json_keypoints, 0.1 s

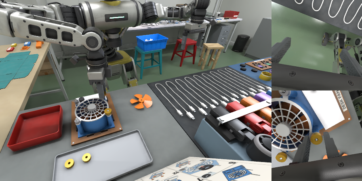R 354 -179 896, -1 -1 -100, -90 44 0, 31. L 266 381 972, 0 0 -100, 0 -100 0, 110. Base. Camera 789 -259 1223, -70 38 -60, 47 88 0
{"right": {"points": [354.5, -177.7, 1015.9, 376.5, -189.7, 895.9, 331.1, -167.7, 895.9]}, "left": {"points": [265.9, 381.2, 1092.2, 266.1, 316.2, 972.2, 266.1, 446.2, 972.2]}, "base": [0.0, 0.0, 0.000]}

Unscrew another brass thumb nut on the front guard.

{"right": {"points": [354.6, -178.1, 1016.0, 368.3, -199.1, 895.9, 339.2, -157.8, 896.0]}, "left": {"points": [266.1, 380.9, 1092.2, 266.4, 315.9, 972.2, 266.3, 445.9, 972.2]}, "base": [-0.2, 0.0, 0.000]}
